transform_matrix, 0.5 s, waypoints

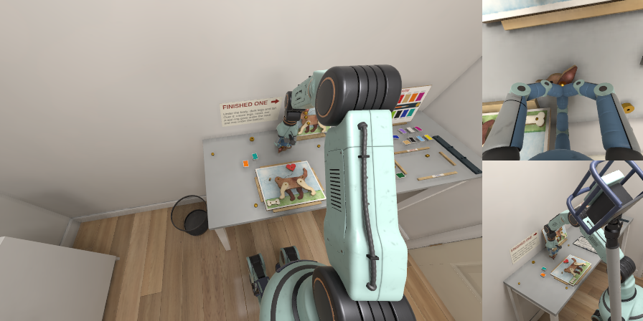R 540 -124 33, 0 0 -100, 62 78 0, 0, tips 0 -7 133, 7 4 134, -7 3 134. Base. Camera 46 195 665, 57 -12 -81, -21 -98 0
matrix: -0.782 0.624 -0.001 0.540 0.624 0.782 -0.002 -0.124 0.000 -0.003 -1.000 0.033; gripper: 0.000; thumb: 0.000 -0.007 0.133; index: 0.007 0.004 0.134; middle: -0.007 0.003 0.134
base: 0.000 0.000 0.000

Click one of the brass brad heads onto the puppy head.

matrix: -0.781 0.624 -0.001 0.540 0.624 0.781 -0.002 -0.124 0.000 -0.003 -1.000 0.022; thumb: 0.000 -0.004 0.131; index: 0.002 0.001 0.130; middle: -0.002 0.001 0.130
